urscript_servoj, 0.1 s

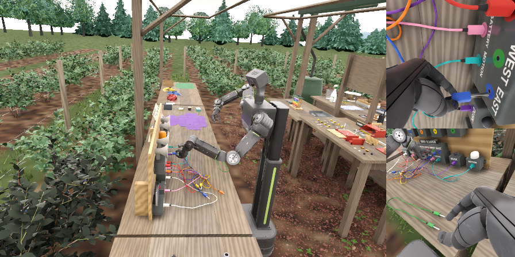R joints 50 115 -79 115 -25 56 147, 275 -372 1021, -36 66 -66, 93 34 -17, 11, tips 13 22 104, 13 56 105, 6 36 63, -8 34 56, -18 33 50. L joints 34 13 -21 82 41 -76 155, 638 83 917, 66 -70 -27, 21 -17 96, 0, tips 7 -30 104, 13 -49 106, 6 -38 52, -9 -36 47, -18 -35 43. Torso joints 760. Base. Camera 650 1736 1739, -7 -93 -35, -100 6 5
servoj([0.8729, 2.0023, -1.3806, 2.0047, -0.4378, 0.9819, 2.5659]) # right
rq_move(219) # right
set_thumb([0.013, 0.022, 0.104]) # right
set_index([0.013, 0.056, 0.105]) # right
set_middle([0.006, 0.036, 0.063]) # right
set_ring([-0.008, 0.034, 0.056]) # right
set_little([-0.018, 0.033, 0.050]) # right
servoj([0.5933, 0.2238, -0.3708, 1.4347, 0.7170, -1.3339, 2.7120]) # left
rq_move(254) # left
set_thumb([0.007, -0.030, 0.104]) # left
set_index([0.013, -0.049, 0.106]) # left
set_middle([0.006, -0.038, 0.052]) # left
set_ring([-0.009, -0.036, 0.047]) # left
set_little([-0.018, -0.035, 0.043]) # left
set_torso([0.760])
set_base([0.000, 0.000, 0.0000])

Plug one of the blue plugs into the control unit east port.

set_index([0.013, 0.057, 0.105]) # right
set_little([-0.017, 0.033, 0.050]) # right
servoj([0.5999, 0.2190, -0.3729, 1.4211, 0.7183, -1.3341, 2.7173]) # left
rq_move(255) # left
set_thumb([0.015, -0.052, 0.096]) # left
set_index([0.018, -0.027, 0.096]) # left
